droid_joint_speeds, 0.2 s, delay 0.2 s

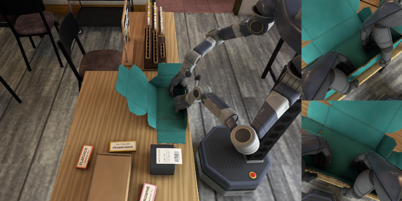R joints 42 49 -87 96 39 -77 64, 463 -83 830, -28 26 -92, 94 -12 -32, 61, tips 15 7 124, 21 84 125, 5 83 125, -12 83 121, -27 87 109. L joints 34 63 -102 94 48 -53 64, 455 4 826, -25 -25 -93, -95 24 19, 23, tips 15 -25 124, 21 -64 125, 5 -61 125, -12 -60 122, -28 -64 109. Torso joints 588. Base. Camera 667 824 1843, -2 -65 -76, -100 3 0

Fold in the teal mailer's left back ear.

[-0.01, 0.01, 0.01, 0.00, 0.01, -0.01, 0.00, 0.39, 0.000, 0.000, 0.000, 0.000, 0.000, 0.000, -0.001, 0.006, 0.001, 0.000, 0.000, 0.000, 0.000, 0.000, 0.000, -0.01, 0.10, 0.04, 0.06, 0.09, -0.05, 0.02, 0.79, 0.000, 0.000, 0.000, 0.000, 0.000, 0.000, -0.005, -0.003, 0.000, 0.000, 0.000, 0.000, 0.000, 0.000, 0.000, -0.005, 0.000, 0.000, 0.00]
